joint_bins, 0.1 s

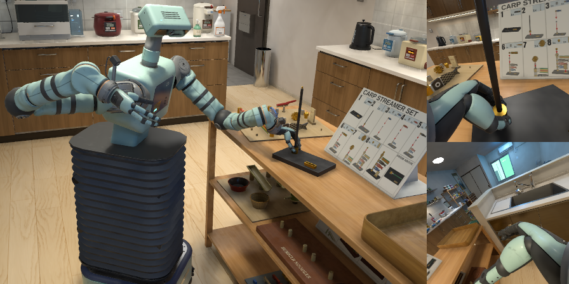R joints -65 53 100 131 128 -56 99, 297 -479 342, 72 57 -39, 53 -82 -21, 81, tips 13 -10 103, 18 89 104, 3 90 105. L joints 55 15 -27 90 27 -118 151, 654 115 38, 54 -25 -80, -41 -91 1, 16, tips 13 -21 104, 20 -47 105, 5 -53 105. Torso joints 167. Base. Camera 748 -1523 732, -24 89 -39, 96 27 3

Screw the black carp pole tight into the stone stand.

128 128 128 128 128 128 128 255 128 128 128 128 128 128 128 128 128 126 137 126 134 134 141 114 0 128 125 126 127 129 127 128 130 127 128 128 128 128
